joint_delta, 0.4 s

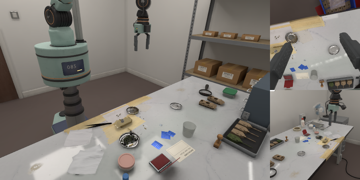R joints -17 36 17 98 -13 48 39, 524 274 314, 0 0 -100, 0 100 0, 80. Torso joints 244. Camera 1164 -354 484, -66 60 -44, 66 75 2

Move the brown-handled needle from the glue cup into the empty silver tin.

R498504498500500496500500 T478
